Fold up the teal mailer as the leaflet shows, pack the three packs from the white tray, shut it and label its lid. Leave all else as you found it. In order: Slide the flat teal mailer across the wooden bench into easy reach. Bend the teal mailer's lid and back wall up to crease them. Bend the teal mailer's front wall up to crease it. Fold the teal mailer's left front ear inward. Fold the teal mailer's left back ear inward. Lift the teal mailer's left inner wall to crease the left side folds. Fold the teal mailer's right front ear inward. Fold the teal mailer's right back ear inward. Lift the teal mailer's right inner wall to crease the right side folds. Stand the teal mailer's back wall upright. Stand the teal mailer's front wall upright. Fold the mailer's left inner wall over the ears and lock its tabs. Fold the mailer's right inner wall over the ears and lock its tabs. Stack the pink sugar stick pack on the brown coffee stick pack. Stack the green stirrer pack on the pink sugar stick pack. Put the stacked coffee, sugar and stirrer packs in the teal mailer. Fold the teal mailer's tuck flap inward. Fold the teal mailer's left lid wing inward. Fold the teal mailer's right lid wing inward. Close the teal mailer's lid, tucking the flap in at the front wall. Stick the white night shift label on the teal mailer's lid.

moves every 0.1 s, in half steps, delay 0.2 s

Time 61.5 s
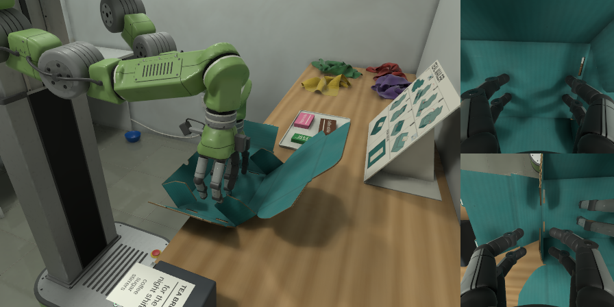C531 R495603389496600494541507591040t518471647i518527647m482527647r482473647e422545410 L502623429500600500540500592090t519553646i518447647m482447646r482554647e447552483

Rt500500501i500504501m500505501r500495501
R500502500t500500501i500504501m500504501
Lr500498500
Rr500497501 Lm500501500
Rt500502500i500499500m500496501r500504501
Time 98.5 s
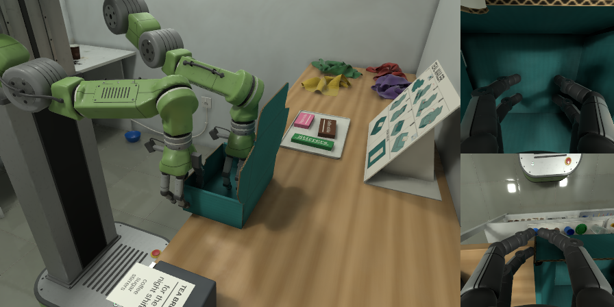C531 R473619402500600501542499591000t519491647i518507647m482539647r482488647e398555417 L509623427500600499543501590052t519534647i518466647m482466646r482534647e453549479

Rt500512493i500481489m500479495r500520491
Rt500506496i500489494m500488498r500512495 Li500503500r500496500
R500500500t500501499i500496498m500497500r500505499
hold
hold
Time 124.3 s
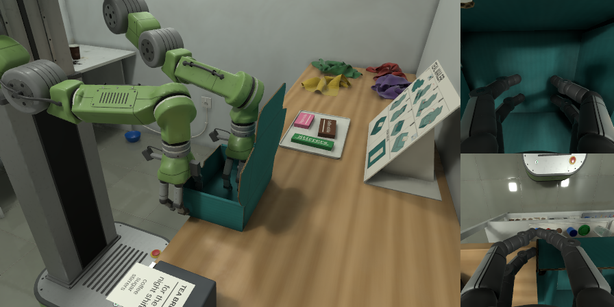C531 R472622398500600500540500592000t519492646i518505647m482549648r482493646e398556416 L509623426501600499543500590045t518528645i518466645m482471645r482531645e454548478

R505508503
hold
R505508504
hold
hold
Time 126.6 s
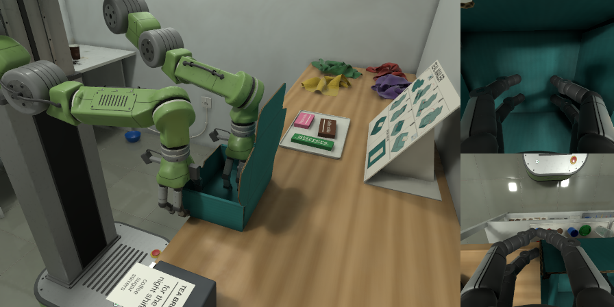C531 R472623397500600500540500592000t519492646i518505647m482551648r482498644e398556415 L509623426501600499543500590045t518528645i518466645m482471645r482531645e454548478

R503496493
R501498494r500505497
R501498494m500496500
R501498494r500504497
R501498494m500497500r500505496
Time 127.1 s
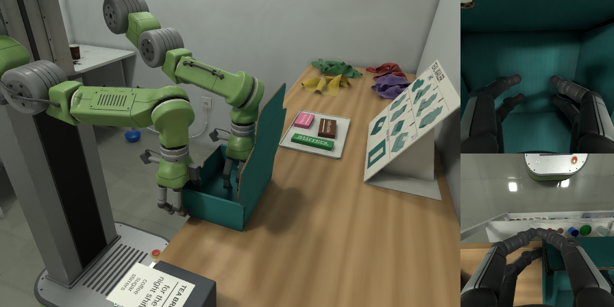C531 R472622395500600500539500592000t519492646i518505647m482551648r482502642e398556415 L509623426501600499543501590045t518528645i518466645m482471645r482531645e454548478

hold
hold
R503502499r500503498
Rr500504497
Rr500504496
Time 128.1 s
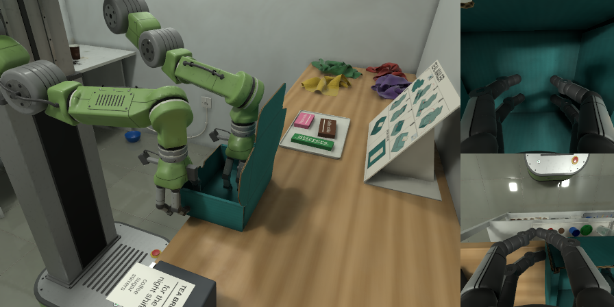C531 R471622394500600500540500592000t519492646i518505647m482551648r482508636e398556415 L509623426501600499543501590045t518528645i518466645m482471645r482531645e454548478

R506500501
hold
R506500501
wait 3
R503500499
R500500496
R499500493
R500500491
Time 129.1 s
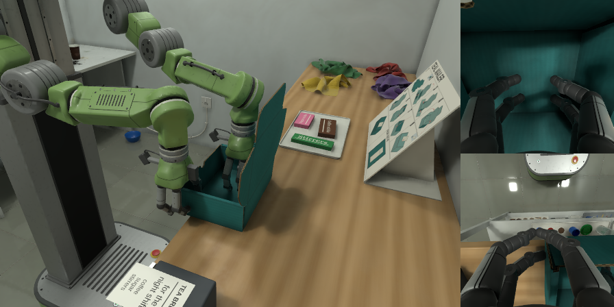C531 R472622394500600500540500592000t519492646i518505647m482550648r482508636e398556415 L509623426501600499543501590045t518528645i518466645m482471645r482531645e454548478

R498498490r500503497
R498498490
R496500489
R496500489
R496500489
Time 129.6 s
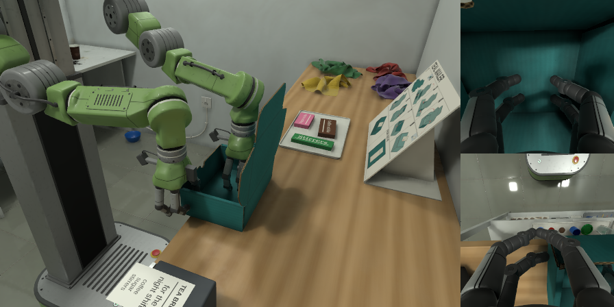C531 R471621392500600500539500592000t519492646i518505647m482555647r482512632e398555415 L509623426501600499543501590045t518528645i518466645m482471645r482531645e454548478

R496500489
hold
hold
hold
R503502499 Lt500495500i500514499m500511499r500491499
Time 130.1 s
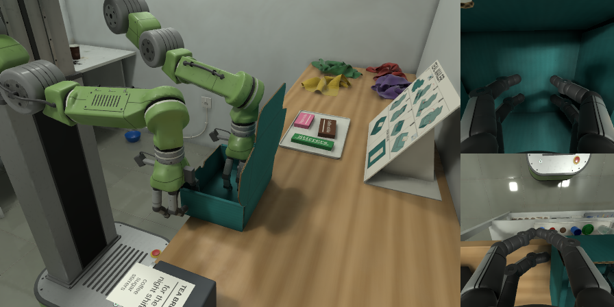C531 R470621391500600500539499592000t519492646i518505647m482561646r482512632e397555414 L509623426501600499543501590045t518528645i518466645m482470645r482531645e454548478

R505502504 Lt500484496i500529493m500526493r500475494
R505500509 Lt500473490i500543484m500540483r500461484
R507500510 Lt500470488i500541481m500537481r500463482
R506502511 L490522507t500509505i500484507m500481507r500516507
R504500511r500502499 L490504502t500520510
Rm500498500r500504496 L488496501497504501500t500521510
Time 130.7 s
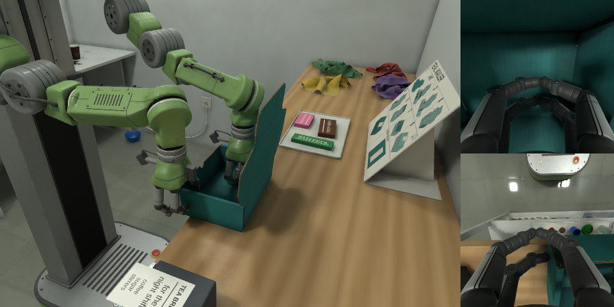C531 R471621393500600500539500592000t519492646i518505647m482552647r482512632e398555415 L509625427501600501543499590000t518508637i518498636m482496638r482507638e454548478

Rm500501500r500506495 L491502505t500519506i500484505m500483505r500516505
R502502505m500499500r500506494 Lt500514503i500490502m500489502r500511502
Li500492501r500509501
Rm500496501r500505495 L497510507t500508501m500495501
Lt500505500i500496501
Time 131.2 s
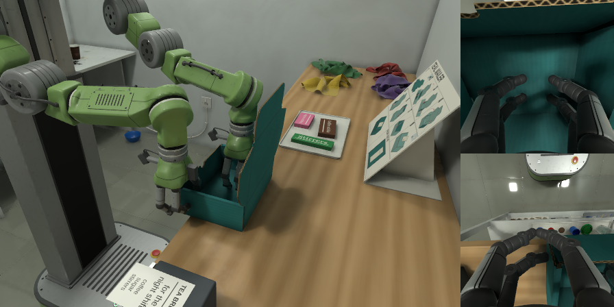C531 R472621393500600500540500592000t519492646i518505647m482552647r482512631e398555415 L508623426500600500545500589038t518528647i518473647m482472647r482527647e453548478

L499500502t500502500i500498501m500499501r500502501
Lt501500500i500499501r500501501
Lt500495499m500500501
Lt500494499i500503499m500503499r500497499
Li500504499m500504499r500496499
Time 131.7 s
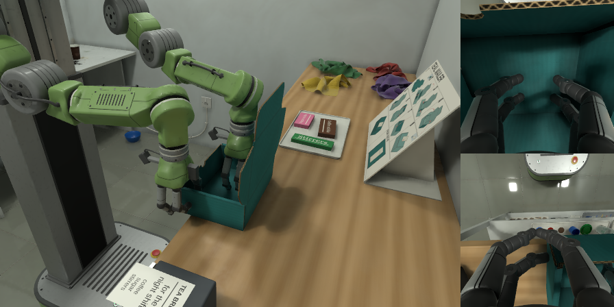C531 R472621394500600501540499592000t519492646i518505647m482553648r482512630e398555415 L509623426500600500545500589046t519532647i518470648m482470648r482531648e453548478

L497500501t500497500m500504499r500495499
L496490498500502500500r500496500
L495482497498508499500
L492484494497522496500r500499500
L490492489494538495500
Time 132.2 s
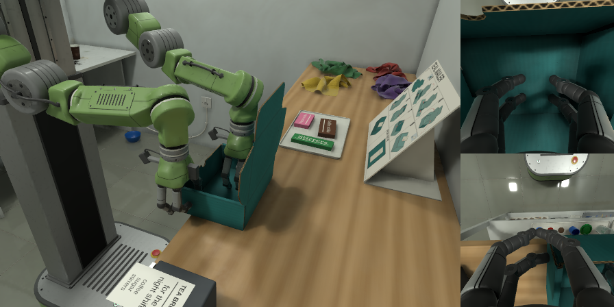C531 R472621394500600501540500592000t519492646i518505647m482553648r482513630e398555415 L508622426500600500545500589037t518526647i518473647m482473647r482527647e452548478

L490494484491550496500
L491496482491556496500
L491496482492558494500
L491494482490556493500
L491494482489556495500
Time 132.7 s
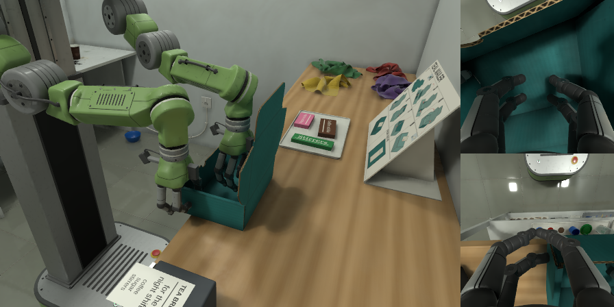C531 R472621394500600501540499592000t519492646i518505647m482553648r482513630e398555415 L506620422502600494573503568036t518526647i518473647m482474647r482526647e450550480

L490496484489556495500
L492496485490558493500
L491498482490558493500
L492500474491556496500
L493502468491556496500
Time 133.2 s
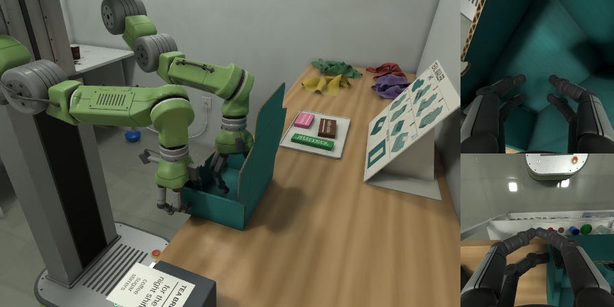C531 R472621394500600501540499592000t519492646i518505647m482553648r482513630e398555415 L504619417502599483598502522036t518526647i518473647m482474647r482526647e448553481

L492504465490554493500
L491506467492550494500
L492506470493538497500
L491504472495524497500
L490504478496512498500
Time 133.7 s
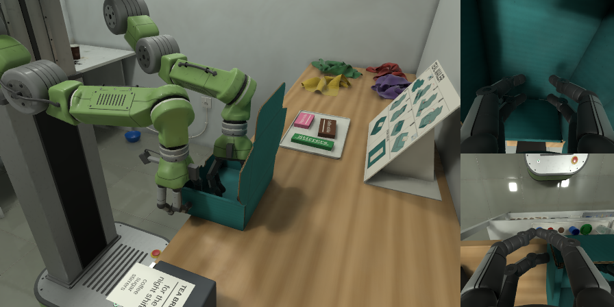C531 R472621394500600501540499592000t519492646i518505647m482553648r482513630e398555415 L502620409497597476596497473036t518526647i518473647m482474647r482526647e450552478

L490504484
L495502491
L496500498500500500500
hold
hold
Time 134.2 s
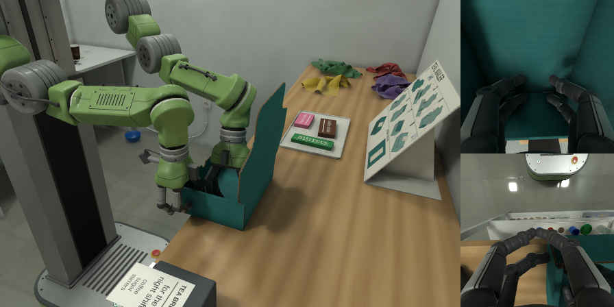C531 R472621394500600501540499592000t519492646i518505647m482553648r482513630e398555415 L501621403495596474592495462036t518526647i518473647m482474647r482526647e451551475

hold
hold
hold
L498498504
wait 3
L496502500501502503500
L495504496503502504500
L495504496503502504500
L497504496501502503500
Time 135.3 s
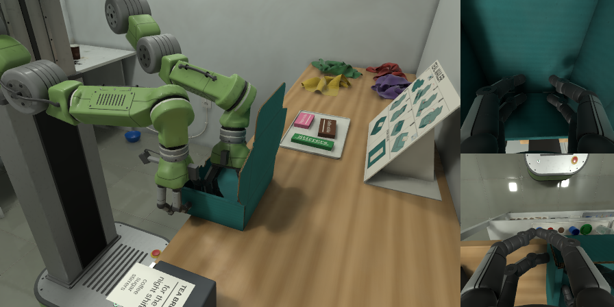C531 R472621394500600501540499592000t519492646i518505647m482553648r482513630e398555415 L500621403494596474592496462036t518526647i518473647m482474647r482526647e451551475

L496508498
L497512501
L497514501
L497518501
Li500500502
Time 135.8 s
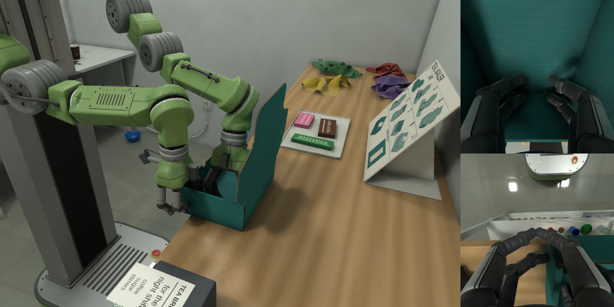C531 R472621394500600500540500592000t519492646i518505647m482553648r482513630e398555415 L500622402492597476592498460036t518526647i518474645m482474647r482526647e453549473

hold
hold
R499478502t500502499i500497499m500498500r500502498 Lt500501500
R499454502t500501500i500499500m500500501r500501500 Li500501503
R502430501t500499500i500501500m500501500r500499500
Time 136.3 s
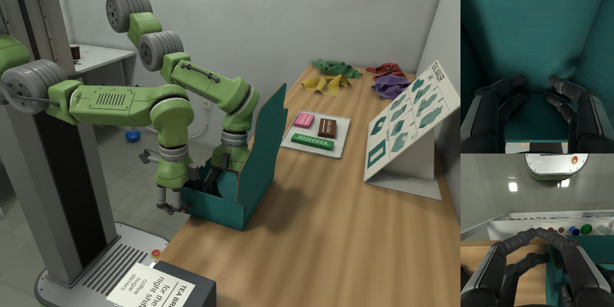C531 R472620394500600500540500592000t519492646i518505647m482552648r482513630e398555415 L500622402492597476592498460036t518525646i518473645m482473647r482526647e454549472

R502420501500498500500t500498500i500502500m500503500r500499500 Lm500501500
R505422494501484498500t500497500i500502500m500504500r500498500 Li500501503
R508436484503468495500t500491500i500509500m500507500r500485508
R514458471502454492500t500484500i500517500m500510499r500473513
R516476466501444489500i500518500m500507499r500471513
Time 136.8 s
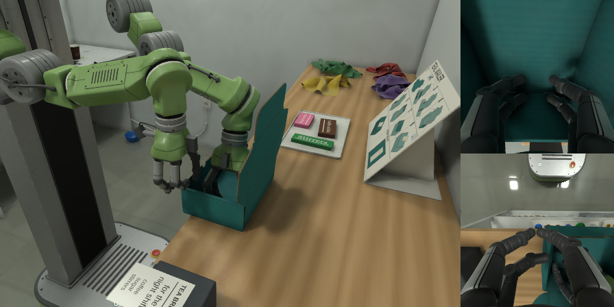C531 R472603393501600501533499595002t519489647i518507647m482555648r482511631e398550415 L500622402491597477592499460036t518526646i518474646m482474647r482526647e454549472

R517486464501438489500m500503499r500477509
R518488462501438487500m500499499r500486504
R517490464501438487500m500497499r500492502
R518494466501436487500m500496499
R522508473501438489500m500496500
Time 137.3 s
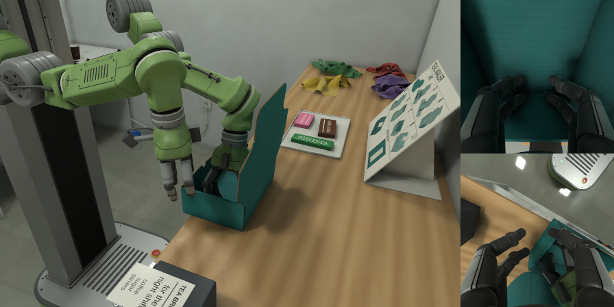C531 R477597384511599506475497597036t519474647i518526647m482561647r482477646e402550410 L500622402491597477592499460036t518526646i518474646m482474647r482526647e454549472

R527524480501438489500m500496500
R531536486501438487500m500496500
R534542489501438487500m500495500r500499500
R534542489501438487500m500495500
R530544492501442487500m500495500
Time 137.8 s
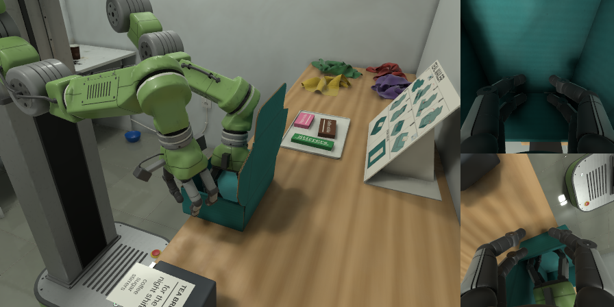C531 R483602379515598515431500572036t519474647i518526647m482555646r482475646e407552406 L500622402491597477592499460036t518526646i518474647m482474647r482526647e454549472

R522554499500458491500m500495500
R516562508500478496500m500495500
R511556514499492497500m500495500
R509544518m500496500
R507528519m500496500
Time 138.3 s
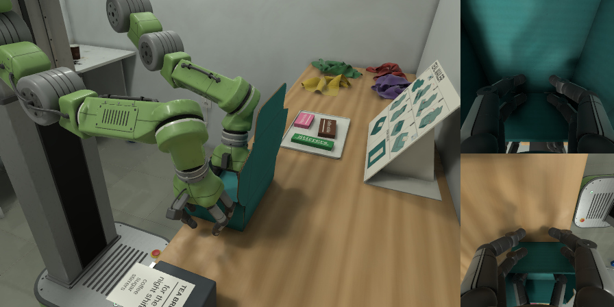C531 R490617379515597522409504541036t519474647i518526647m482547646r482474646e413556402 L500622402491597477592499460036t518526646i518474647m482474647r482526647e454549472

R508512517m500495500 Li500500502
R506504511m500495500
Rm500495500
Rm500495500
hold
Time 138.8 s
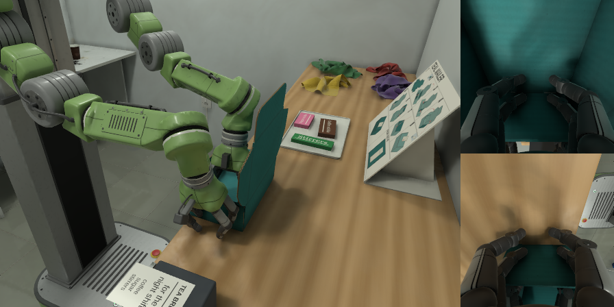C531 R492621383515597521409505541036t519474647i518526647m482542646r482474646e413557403 L500622402491597477592499460036t518526646i518474647m482474647r482526647e454549472

hold
hold
R498500499
R496500498
hold
Rm500498500
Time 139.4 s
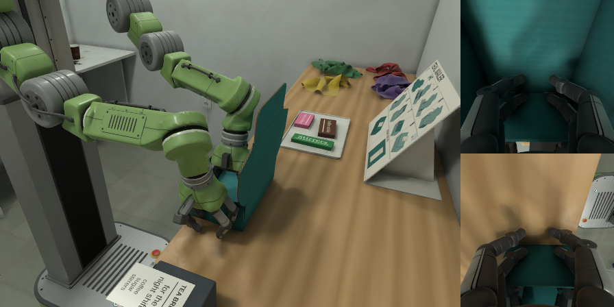C531 R491621383515597521409505542036t519474647i518526647m482538646r482474646e413557403 L500622402491597477592499460036t518526646i518474647m482474647r482526647e454549472

Rm500497500
Rm500495500
R500496500m500495500
R500492500m500495500
R500488500m500495500 L495516502
R500488500m500495500 L496510500
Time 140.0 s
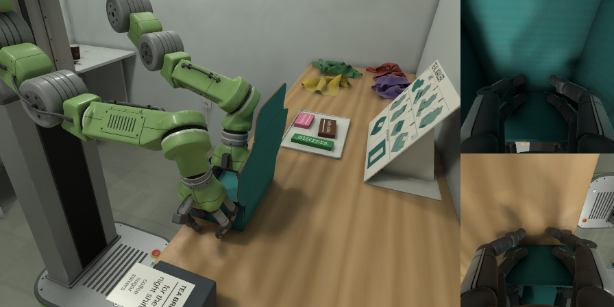C531 R491620382515597521409505542036t519474647i518526647m482533647r482474646e413557404 L500622402491597477592499460036t518526646i518474647m482474647r482526647e454549472

R502488501502500501500m500495500 L496504500i500500502
R500488504 L495500497
R500490504 L495496496
R499496506 L494496495498502499500
L494496493i500499500
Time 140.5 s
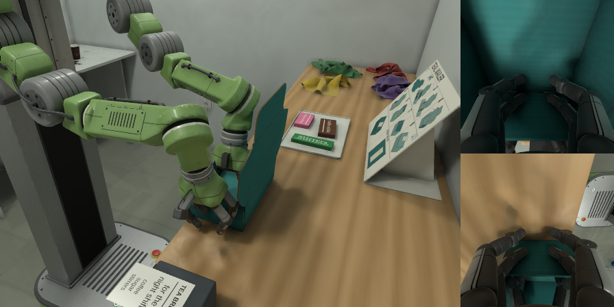C531 R491618383515597522409504542036t519474647i518526647m482526646r482474646e413556403 L500621401491597477592499460035t518526646i518475648m482474647r482526647e453549472

R501498507r500500501 L493496492
L493496490i500499499m500499500
R503500508 L493496490i500500499
R505500509 L493494488i500500499
R504502511 L493494488
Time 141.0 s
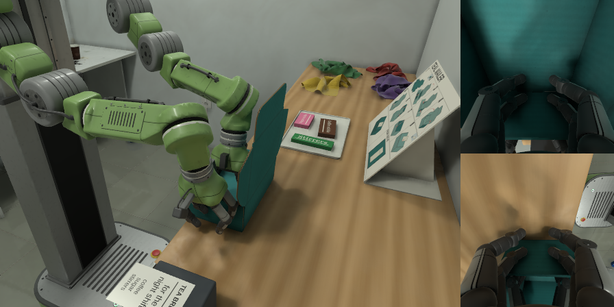C531 R491617383514597521409504542036t519474647i518526647m482526646r482474647e413556404 L499621401491597477591499459036t518526646i518474648m482475646r482526647e453549472

Rm500499500 L493494486
R504500511 L493494486m500498501
R504500511 L493494488r500501500
hold
Rr500499500
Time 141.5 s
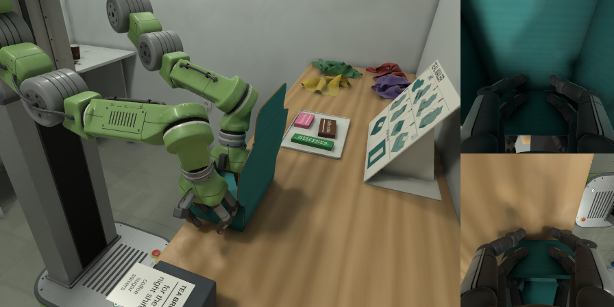C531 R492618383515597521409504542036t519474647i518526647m482526646r482474647e413556404 L499620399491597477591499459036t518526646i518474647m482474646r482526647e453548471

Lm500498501
hold
L496496494m500497501
R503500508 L495496491
Rm500500501 L493496490
R502502510 L493494490
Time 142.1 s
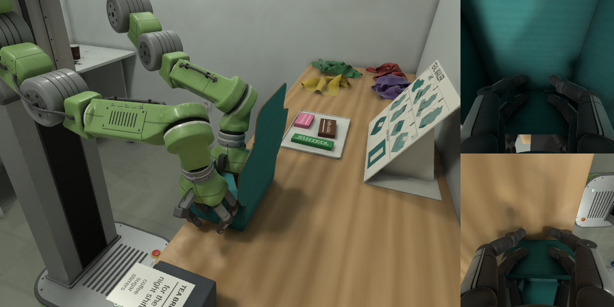C531 R492618383514597521409504541036t519474647i518526647m482526646r482474647e413556404 L498620398491597477591499459036t518526646i518474647m482475646r482526646e453548470

L493494490m500496501
R503502508 L494494489
R503502508 L494494489
L493492488
L493492488
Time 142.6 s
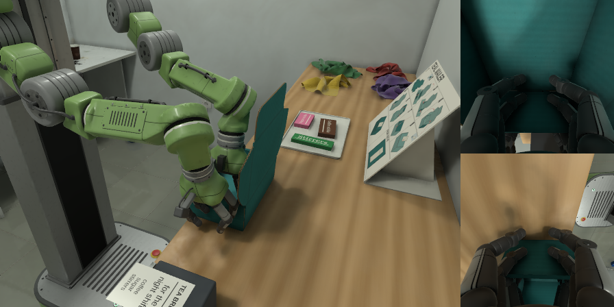C531 R492618383514597522409504541036t519474647i518526647m482526647r482474647e413556404 L498620398491597477591499459036t518526646i518474647m482474647r482526646e453548470

hold
L493492488
hold
Lm500496500
L494494489
L494498489m500495500
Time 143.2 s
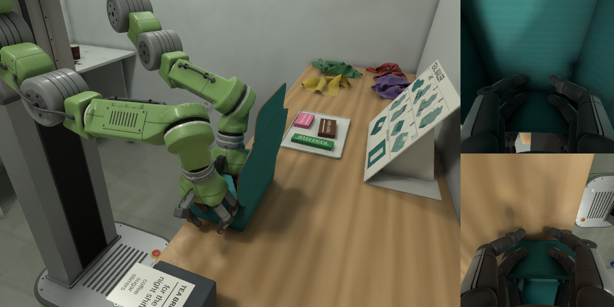C531 R492618383514597521409504541036t519474647i518526647m482526647r482474647e413556404 L498620397492597478591499459036t518526646i518474647m482475646r482526646e453548469

L493502490r500500501
L493506490m500496501
R506500511m500501500 L493508490
L493510492
R506500511 L493512492497500501500m500498502
L493512492r500502501
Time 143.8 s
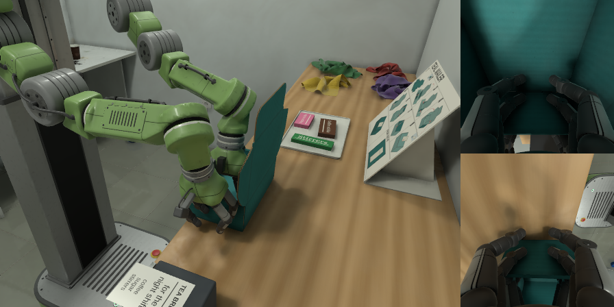C531 R491618383514597521409504541036t519474647i518526647m482526647r482474647e413556404 L498621397492597477591498459036t518526646i518474647m482473646r482525646e454548469

L492514494
R506498511 L492518494m500499501r500503501
R505498509 L494518495m500499501
R504498506r500501500 L493518497m500500501
R503500504 L494518499r500503501
